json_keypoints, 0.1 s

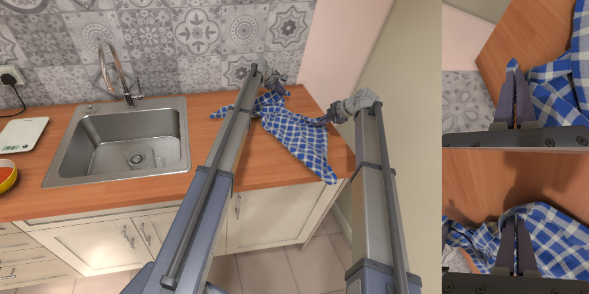R 917 178 949, 20 52 -83, -68 -54 -50, 3. L 1007 393 977, 63 -31 -71, -77 -18 -61, 2. Camera 27 49 1611, 56 41 -72, 59 -81 0
{"right": {"points": [892.5, 115.4, 1048.9, 924.5, 184.0, 955.1, 909.0, 171.8, 943.7]}, "left": {"points": [931.6, 430.6, 1062.5, 998.5, 391.5, 970.2, 1015.8, 395.4, 983.8]}}

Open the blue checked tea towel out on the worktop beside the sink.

{"right": {"points": [895.8, 114.5, 1049.0, 923.7, 183.6, 954.5, 910.6, 172.3, 944.4]}, "left": {"points": [943.9, 424.5, 1059.5, 1009.6, 391.2, 964.3, 1025.4, 394.7, 976.1]}}
